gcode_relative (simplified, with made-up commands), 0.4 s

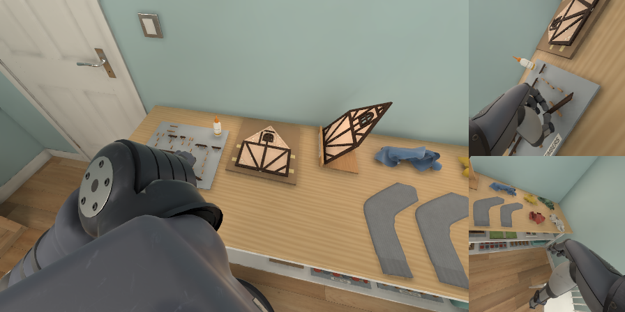R 324 -487 409, 0 0 -100, 100 0 0, 96, tips 15 -12 123, 21 106 124, 4 106 125, -13 107 122, -28 104 102. L 193 531 31, -6 26 -96, -91 -42 -6, 0, tips 18 -35 106, 19 -55 108, 7 -44 69, -10 -41 61, -22 -40 55. Base. Head 55 50. Camera 94 63 652, 37 52 -77, 82 -58 0

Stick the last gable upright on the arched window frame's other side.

T2 G91 G1 X11.7 Y40.6 Z63.5 A0.8 B-5.4 C24.6 S0.0
